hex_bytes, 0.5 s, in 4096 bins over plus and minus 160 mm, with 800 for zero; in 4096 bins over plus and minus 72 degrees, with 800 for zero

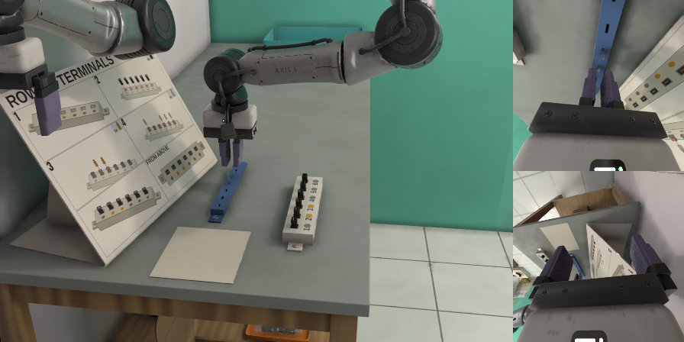R -322 254 714, 0 100 0, -99 0 17, 94. L -59 461 1052, 0 100 0, -99 0 17, 12. Camera 519, -1 42 91, 100 2 0

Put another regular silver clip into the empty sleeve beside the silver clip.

8008018008008008000007F381086C800800800DEF
